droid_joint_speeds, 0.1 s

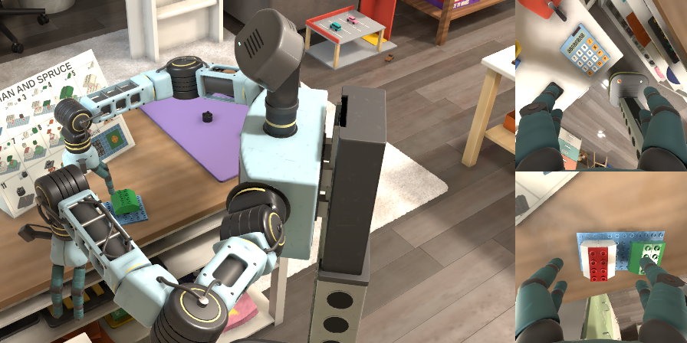R joints 78 29 -81 80 -100 91 23, 534 -124 100, -2 2 -100, -89 -46 1, 104, tips 19 -60 131, 19 61 132, -19 60 131, -19 -60 131. L joints 151 77 -129 120 111 -102 131, 369 325 286, 0 0 -100, 0 -100 0, 112, tips 19 66 131, 19 -66 131, -19 -66 131, -19 66 131. Torso joints 642. Base. Camera -25 1112 1231, 8 -77 -63, -99 -13 3

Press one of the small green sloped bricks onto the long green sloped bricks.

[-0.07, 0.90, 0.13, 1.02, 0.11, 0.09, 0.52, 0.23, 0.000, 0.038, 0.005, 0.000, -0.034, 0.005, 0.000, -0.033, 0.003, 0.000, 0.050, 0.005, 0.00, 0.00, 0.00, 0.00, 0.00, 0.00, 0.00, 0.00, 0.000, 0.000, 0.000, 0.000, 0.000, 0.000, 0.000, 0.000, 0.000, 0.000, 0.000, 0.000, 0.000, 0.000, 0.000, 0.00]
